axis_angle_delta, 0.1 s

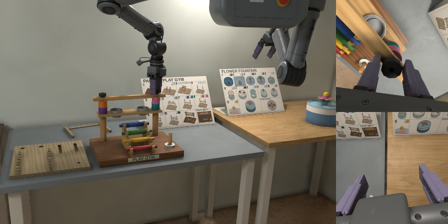R 408 -257 435, 47 17 -87, 34 -94 0, 94. L 379 297 262, 1 1 -100, 78 -63 0, 41. Base. Camera -1194 557 615, 94 -19 -28, -19 -98 3

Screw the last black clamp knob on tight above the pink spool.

right position: 0.0 0.0 0.0
left position: 0.1 0.0 0.0; rotation: 0.00 0.00 1.00 25.5
